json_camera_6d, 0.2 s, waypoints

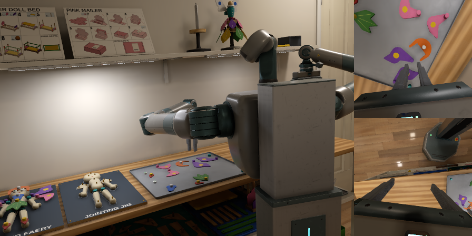R 665 -74 1504, 8 98 18, -98 11 -18, 128. L 91 182 1719, 8 98 17, -83 -3 56, 29. Base. Camera 1356, -8 -98 -18
{"right": {"position": [0.665, -0.074, 1.504], "rotation": [0.192, 0.159, -0.968, -0.978, 0.107, -0.177], "gripper": 0.128}, "left": {"position": [0.091, 0.182, 1.719], "rotation": [-0.556, 0.183, -0.811, -0.827, -0.030, 0.561], "gripper": 0.029}, "base": [0.000, 0.000, 0.000]}

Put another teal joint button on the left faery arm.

{"right": {"position": [0.665, -0.074, 1.504], "rotation": [0.192, 0.158, -0.969, -0.978, 0.106, -0.177], "gripper": 0.128}, "left": {"position": [0.152, 0.168, 1.768], "rotation": [-0.684, 0.180, -0.706, -0.725, -0.070, 0.685], "gripper": 0.029}, "base": [0.000, 0.000, 0.000]}
